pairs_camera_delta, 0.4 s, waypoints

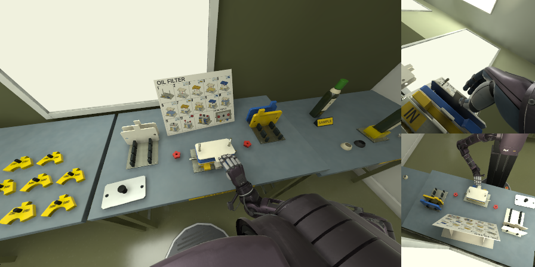R 88 115 555, -47 -53 70, -21 -71 -67, 16, tips 13 25 104, 18 54 105, 3 54 105, -11 53 102, -23 55 92. Base. Head -20 50. Camera 601, 0 -64 -77

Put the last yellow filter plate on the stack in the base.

position x=+59 y=-147 z=-7 rotation rx=-13.4 ry=+24.1 rz=+7.6 grip=+1 thumb thumb_x=+0 thumb_y=+0 thumb_z=+0 index index_x=+0 index_y=+0 index_z=+0 middle middle_x=+0 middle_y=+0 middle_z=+0 ring ring_x=+0 ring_y=+1 ring_z=+1 little little_x=+0 little_y=+0 little_z=+0 | base forward=+0 left=+0 turn_left=+0.0
